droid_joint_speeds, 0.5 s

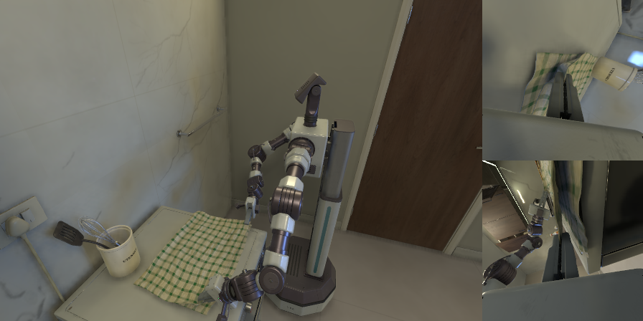R joints 59 -14 -115 85 13 -11 -27, 266 409 887, -9 98 -19, 1 -19 -98, 2. L joints 3 96 -92 55 56 21 34, 312 784 884, 78 7 -62, 62 3 78, 2. Torso joints 701. Camera 15 1168 1683, 30 -83 -48, -94 -33 -1

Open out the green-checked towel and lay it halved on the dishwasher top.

[0.00, 0.00, 0.00, 0.00, 0.00, 0.00, 0.00, 0.79, -0.01, 0.01, 0.01, 0.03, -0.02, -0.02, -0.03, 0.79, -0.001]
